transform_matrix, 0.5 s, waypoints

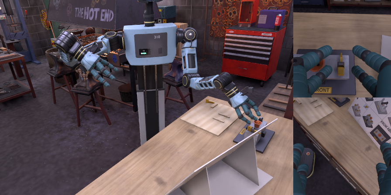R 548 -204 390, 8 73 -68, 100 -2 9, 112, tips 19 -66 131, 19 66 131, -19 66 131, -19 -66 131. L 588 431 148, 54 52 -67, 70 -72 1, 30, tips 19 23 131, 19 -23 131, -19 -24 131, -19 24 131. Base. Camera 1393 -99 705, -89 4 -45, 7 100 -5
right matrix: -0.048 0.996 0.076 0.548 0.686 -0.022 0.727 -0.204 0.726 0.087 -0.682 0.390; gripper: 0.112; thumb: 0.019 -0.066 0.131; index: 0.019 0.066 0.131; middle: -0.019 0.066 0.131; ring: -0.019 -0.066 0.131
left matrix: 0.474 0.698 0.537 0.588 0.468 -0.716 0.517 0.431 0.746 0.007 -0.666 0.148; gripper: 0.030; thumb: 0.019 0.023 0.131; index: 0.019 -0.023 0.131; middle: -0.019 -0.024 0.131; ring: -0.019 0.024 0.131
base: 0.000 0.000 0.000

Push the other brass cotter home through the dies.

right matrix: -0.048 0.996 0.075 0.549 0.684 -0.022 0.729 -0.210 0.728 0.086 -0.680 0.388
left matrix: 0.474 0.698 0.537 0.589 0.466 -0.716 0.519 0.426 0.747 0.004 -0.665 0.150; gripper: 0.029; index: 0.019 -0.023 0.132; ring: -0.019 0.025 0.130
base: 0.022 -0.106 0.086
